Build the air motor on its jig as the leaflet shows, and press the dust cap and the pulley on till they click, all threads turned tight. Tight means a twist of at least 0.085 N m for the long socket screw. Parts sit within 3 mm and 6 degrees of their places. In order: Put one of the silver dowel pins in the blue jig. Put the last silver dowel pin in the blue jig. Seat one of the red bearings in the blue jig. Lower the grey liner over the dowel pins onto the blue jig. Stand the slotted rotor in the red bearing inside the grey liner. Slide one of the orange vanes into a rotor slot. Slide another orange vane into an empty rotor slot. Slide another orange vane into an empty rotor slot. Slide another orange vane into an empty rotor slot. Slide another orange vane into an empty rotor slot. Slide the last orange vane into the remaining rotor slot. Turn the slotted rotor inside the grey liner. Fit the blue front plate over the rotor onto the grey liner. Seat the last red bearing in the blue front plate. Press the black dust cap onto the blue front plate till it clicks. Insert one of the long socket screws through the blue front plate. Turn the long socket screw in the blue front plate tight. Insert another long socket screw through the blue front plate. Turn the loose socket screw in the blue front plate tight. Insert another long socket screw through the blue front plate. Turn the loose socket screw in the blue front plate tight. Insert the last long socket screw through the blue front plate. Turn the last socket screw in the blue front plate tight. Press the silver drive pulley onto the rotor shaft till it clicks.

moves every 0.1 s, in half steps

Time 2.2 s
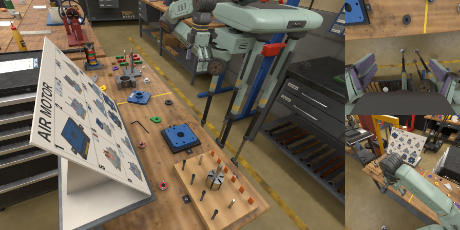C539 R528584442500600500463500593120e497556520

hold
R500494500
R500482500e500482500
R500468500e500466500
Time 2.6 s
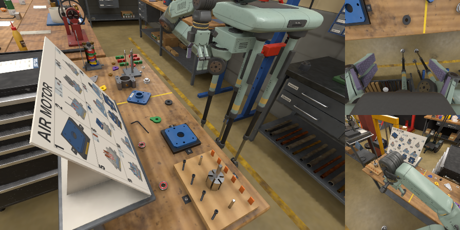C539 R528581442500600500463500593120e497555520

R500466500e499462501
R500480500e499478501
hold
hold
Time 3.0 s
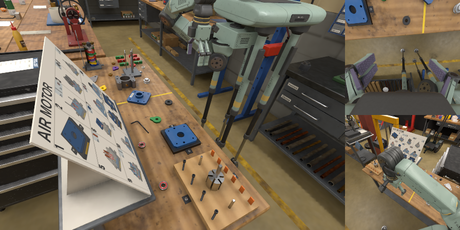C539 R528578442500600500463500593120e497550520

hold
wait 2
E491501
E468503
E438505
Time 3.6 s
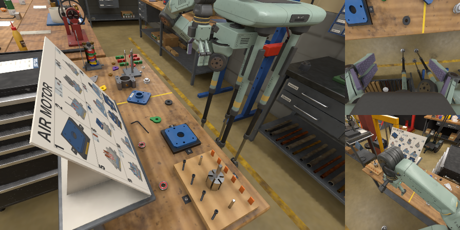C539 R528577442500600500463500593120e497550520

E415506
E412507
E432505
hold
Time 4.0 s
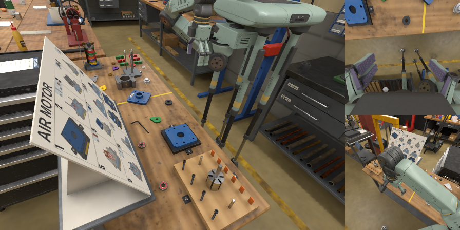C539 R528577442500600500463500593120e497550520

hold
hold
hold
hold
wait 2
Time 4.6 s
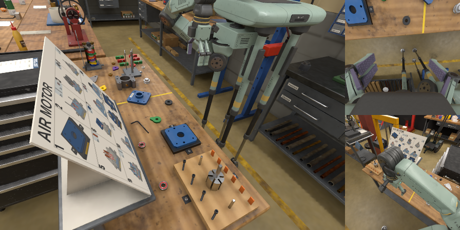C539 R528577442500600500463500593120e497550520

B501502500
B503506502
B506512503
B510519505
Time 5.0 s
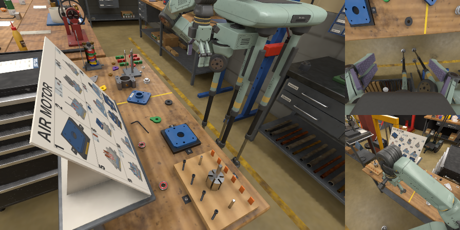C539 R528577440500600500462500593120e497550517

B513525506
B516531507
B517535508
B519538509
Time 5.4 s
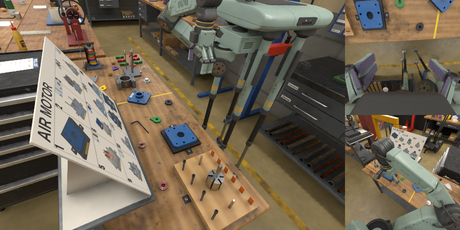C539 R529577422500600500460500592120e496550501

B520540510
B522543511
B522543511
B521543511
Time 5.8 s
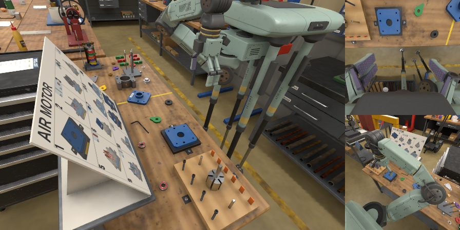C539 R530577399500600500457500590120e495550478

B521542510
B519539509
B518536509
B516532508
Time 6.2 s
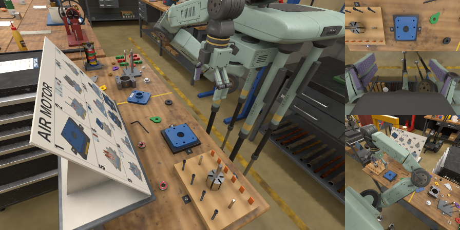C539 R533577378500600500455500589120e495550456

B515528507
B512523506
B508517504
B505510502
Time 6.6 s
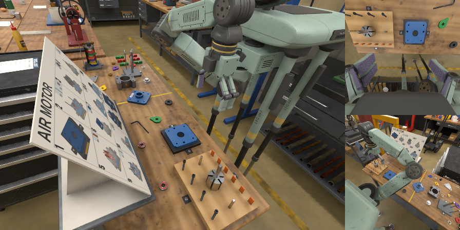C539 R534577367500600500454500589120e495550442

hold
hold
hold
hold
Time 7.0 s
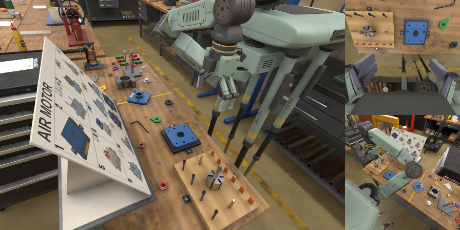C539 R534577367500600500454500589120e495550441

hold
hold
R500486496500500500460
R498480487500500500460
R494510465500500500460
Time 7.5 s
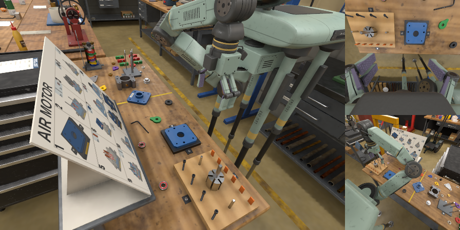C539 R534575366500600500454500589116e495549440

R490552441500500500460
R486578427500500500460e476532442
R487584426500502500460e470548432
R488586428497502501460e474548437
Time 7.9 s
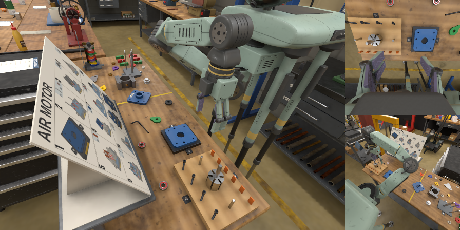C539 R531589352500600501454499589082e491555428

R490584434497500501460e484538449
R493574453497500501460
R496566473498500499460
R498548490
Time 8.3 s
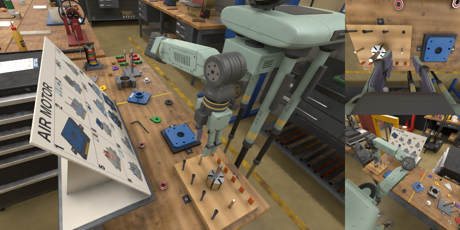C539 R529604342500600500454500589046e489561420

R499530497
R498514499499500502500
R500504500
hold
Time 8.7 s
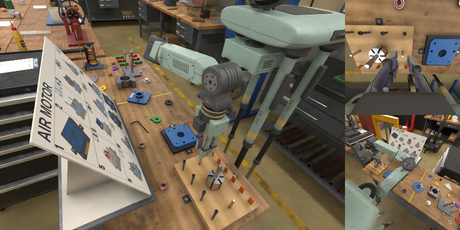C539 R529608342500600500454500589024e488563420

hold
hold
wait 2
R500514500
R499530502
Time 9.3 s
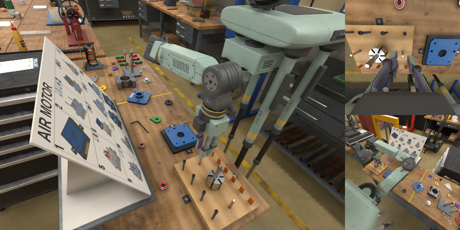C539 R529608342500600500454500589024e488563420

R499546502
R499552502
R502544501
R500526500
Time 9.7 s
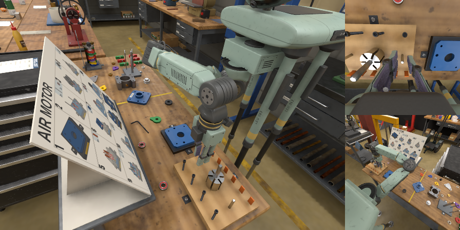C539 R529619342500600500454500589024e486568420

R500512500
hold
hold
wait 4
R500500500500500500476
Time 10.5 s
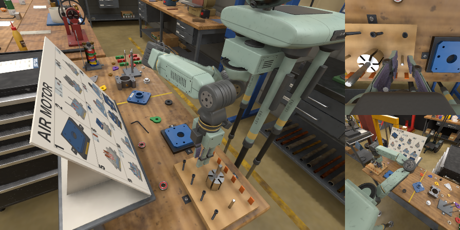C539 R529620342500600500454500589024e486568421

hold
hold
hold
hold
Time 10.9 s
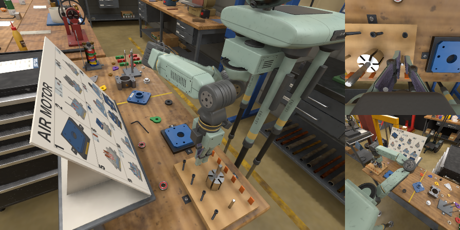C539 R529620342500600500454500589008e486568421

hold
hold
hold
hold
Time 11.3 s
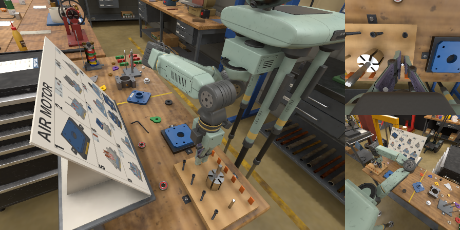C539 R529620342500600500454500589007e486568421

hold
R500492500
R500480500
R499464502
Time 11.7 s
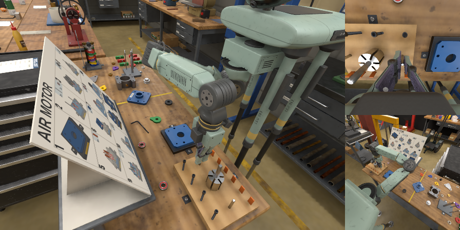C539 R529619342500600500454500589006e486568421

R496448507
R485448528
R467460559
R451476585
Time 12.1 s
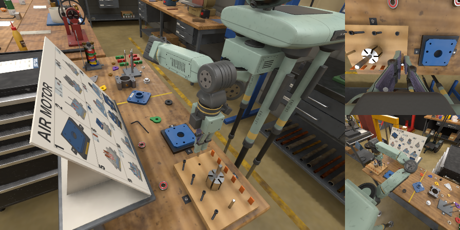C539 R526609348500600499454500589006e486565428

R445488596
R444492597e503524610
R444492599e514520611
R446492594e531498613
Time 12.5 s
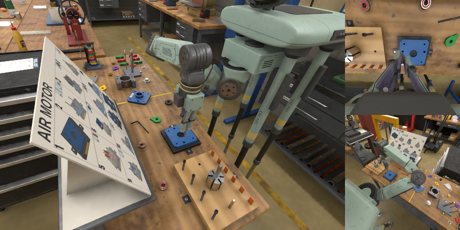C539 R514606368500600499454501589006e487570451

R450496591e540494609
R459508573e542490592
R474530545e529498560
R488540519e512506529
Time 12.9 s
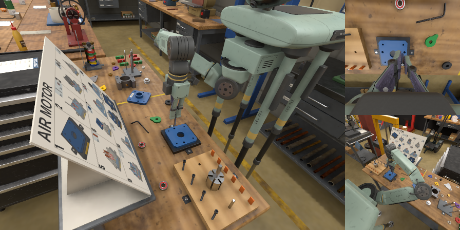C539 R506608383500600500454500589006e495569470

R496534507
R499518502
R500506500
hold
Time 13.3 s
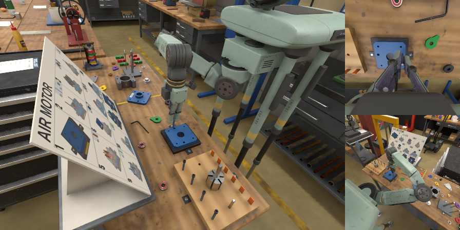C539 R506613384500600500454500589006e495571471

hold
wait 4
R505504503
R509510505
R507514504
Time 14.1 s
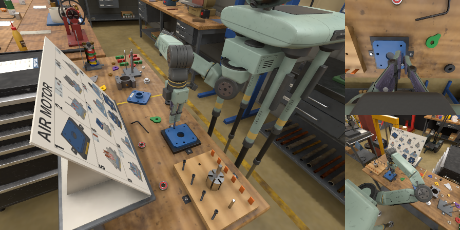C539 R507614384500600500454500589006e495571472

R504516502
R502516501
R500516500
hold
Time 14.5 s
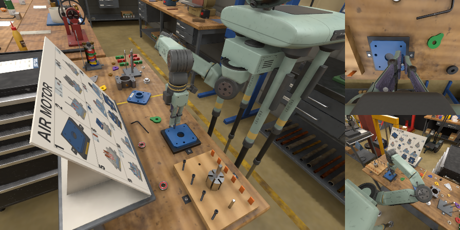C539 R507617384500600500454500589006e494573472

hold
R500502500500500500517
hold
hold
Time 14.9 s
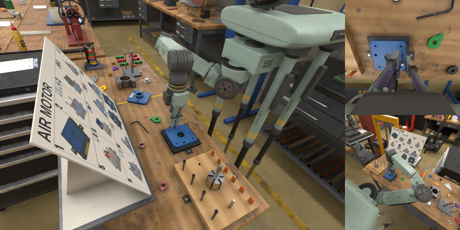C539 R507618384500600500454500589014e494573472

hold
R500500500
hold
R500498500
R500484500
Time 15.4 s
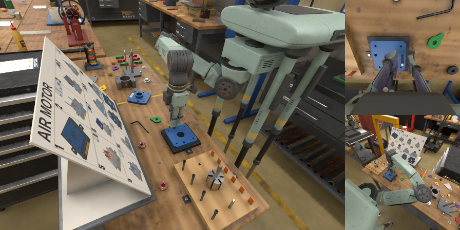C539 R507618384500600500454500589023e494573472

R501468498
R508446484
R519434465
R535444433e492440426
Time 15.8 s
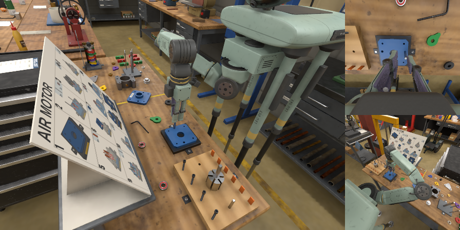C539 R509607381500600500454500589024e494567468

R547470410e488442403
R552482396e476466381
R552484396e474486373
R554486397e484490376
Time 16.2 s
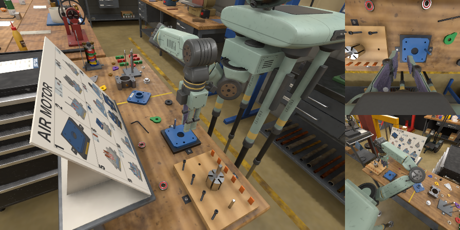C539 R519602361500600501454499589023e490559444

R554484397e490500373
R555484395e501498374
R552486396e513494380
R554484397e519504377
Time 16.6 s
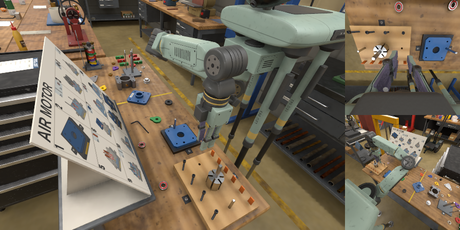C539 R530599339500600501454499589023e491557418

R554484397e526508381
R552486396
R552490396
R549512406
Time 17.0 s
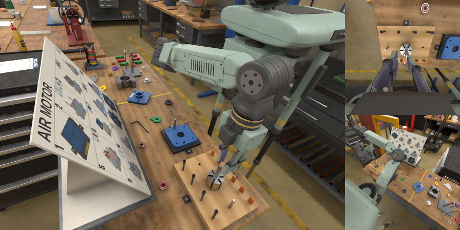C539 R541595318500600501454499589024e499557394

R544540417
R525574448
R509594478
R499588497
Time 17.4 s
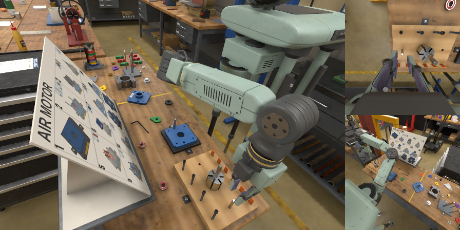C539 R548609306500600501454499589024e502563382

R497570501
R500550500
R500532500
R500514500
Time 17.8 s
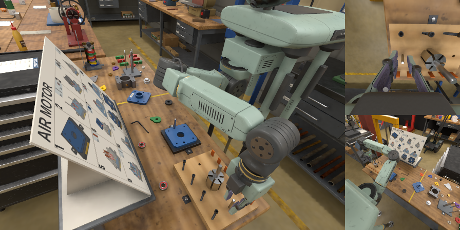C539 R548619306500600500454500589023e500568382

hold
hold
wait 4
R498500499
R496500500
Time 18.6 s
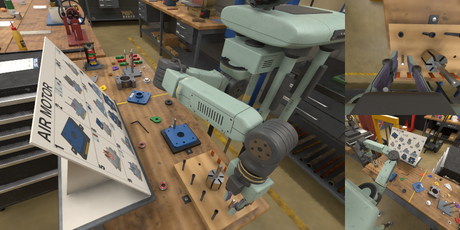C539 R548620306500600500454500589023e500568382

hold
hold
hold
R501500498500500500476
hold
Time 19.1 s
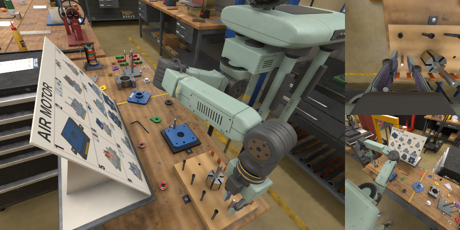C539 R547620306500600500454500589023e500568383

hold
hold
hold
hold
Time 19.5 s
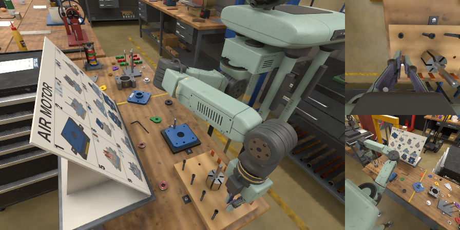C539 R547620306500600500454500589007e500568382

hold
hold
R500492500
R500480500
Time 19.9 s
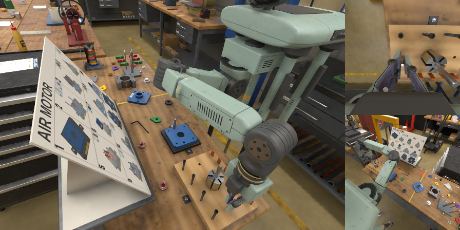C539 R547620306500600500454500589006e500568382

R499460502
R499440502
R490426511
R470418527
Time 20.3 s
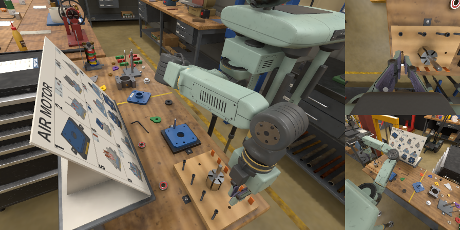C539 R547609307500600500454500589006e501563384

R445436548
R427470566
R421498578
R421508585
